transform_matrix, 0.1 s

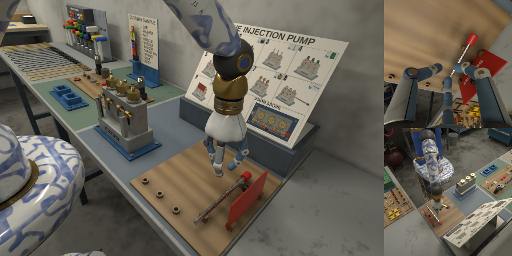R 454 -257 886, -1 -8 -100, -12 -99 8, 27, tips 0 -21 146, 19 10 147, -18 11 147. Base. Camera 110 -453 1237, 63 56 -54, 69 -72 7
matrix: 0.992 -0.123 -0.007 0.454 -0.123 -0.989 -0.083 -0.257 0.003 0.084 -0.996 0.886; gripper: 0.027; thumb: 0.000 -0.021 0.146; index: 0.019 0.010 0.147; middle: -0.018 0.011 0.147
base: 0.000 0.000 0.000

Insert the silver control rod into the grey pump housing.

matrix: 0.999 -0.040 0.004 0.458 -0.039 -0.995 -0.094 -0.286 0.008 0.094 -0.996 0.871; thumb: 0.000 -0.022 0.146; middle: -0.019 0.011 0.147
